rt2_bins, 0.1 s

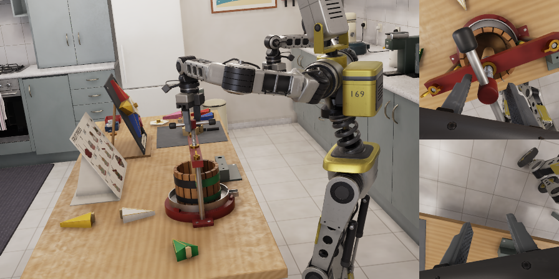R 370 -311 292, 0 0 -100, -85 53 0, 52. L 439 326 305, 0 0 -100, -5 -100 0, 52. Base. Camera -412 1814 776, 45 -84 -29, -89 -45 -8

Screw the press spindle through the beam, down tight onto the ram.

0 128 128 128 128 128 128 135 128 128 131 128 128 128 135 128 128 128
